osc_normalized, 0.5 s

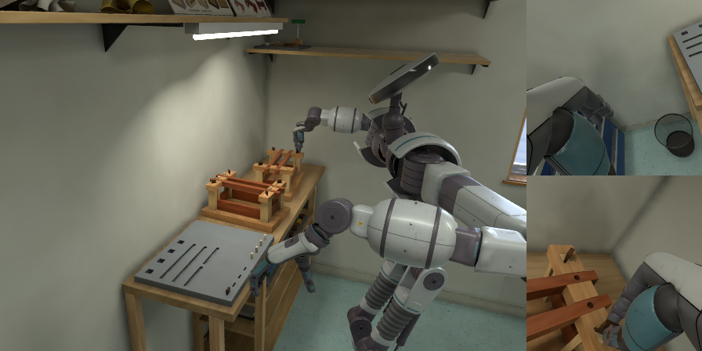R 297 -902 205, 1 -5 -100, 37 -93 5, 0, tips 22 46 153, 25 69 155, 9 55 79. L 479 496 266, 0 0 -100, -100 0 0, 119, tips 22 14 152, 30 -130 154, 6 -130 154. Base. Camera 563 1358 920, -2 -93 -37, -100 2 2

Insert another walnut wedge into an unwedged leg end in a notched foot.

[-0.001, 0.003, -0.062, -0.006, -0.012, 0.000, 1.00, -0.014, -0.054, 0.012, -0.011, 0.069, 0.022, 0.000, 0.000, 0.000, 0.000, 0.000, 0.000, 0.000, 0.000, 0.000, -1.00, 0.000, 0.000, 0.000, 0.000, 0.000, 0.000, 0.000, 0.000, 0.000, 0.000, 0.000, 0.000]
